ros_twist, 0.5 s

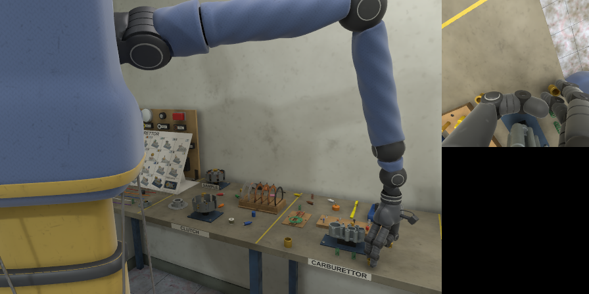R 64 -969 33, 3 -1 -100, -44 90 -2, 23, tips 0 31 124, 15 89 177, -15 64 179. Base. Camera -858 -369 632, 97 -7 -22, -8 -100 -4

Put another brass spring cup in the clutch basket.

twist: {linear: {x: 0.014, y: 0.018, z: 0.207}, angular: {x: -0.01, y: 0.00, z: 0.04}}
gripper: {position: 0.022}
thumb: {thumb_x: 0.000, thumb_y: 0.000, thumb_z: 0.000}
index: {index_x: 0.000, index_y: 0.000, index_z: 0.000}
middle: {middle_x: 0.000, middle_y: 0.000, middle_z: 0.000}
cmd_vel: {linear: {x: 0.000, y: 0.000}, angular: {z: 0.000}}
